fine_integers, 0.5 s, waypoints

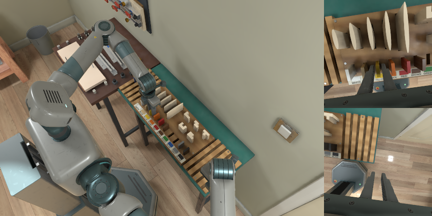R 407 -433 167, 0 0 -100, -1 -100 0, 21. L 475 109 27, 0 0 -100, 0 -100 0, 23. Base. Camera 144 -550 1200, 28 46 -84, 80 -60 -6
40718,-43303,16746,-31404,110,-25,2067,47465,10853,2718,-31411,48,12,2262,0,0,0

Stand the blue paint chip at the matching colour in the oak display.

40724,-43317,16742,-31411,108,-23,2067,47917,12634,7830,-31414,49,20,2288,-8,-10,-1
